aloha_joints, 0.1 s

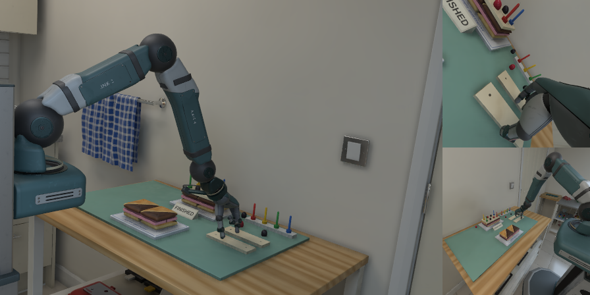R joints 18 51 108 -17 -24, 603 -175 48, 0 -25 -97, 100 1 -1, 36, tips 15 11 124, 15 82 125, 6 43 75. Torso joints 721. Base. Camera -469 -996 572, 76 63 -19, 65 -75 10
[0.312, 0.886, 1.878, -0.305, -0.413, 0.38, 0.015, 0.011, 0.124, 0.015, 0.082, 0.125, 0.006, 0.043, 0.075, 0.721, 0.000, 0.000, 0.000]

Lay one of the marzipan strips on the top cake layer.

[0.321, 0.894, 1.871, -0.313, -0.408, 0.37, 0.015, 0.011, 0.124, 0.015, 0.082, 0.125, 0.006, 0.043, 0.075, 0.721, 0.000, 0.000, 0.000]
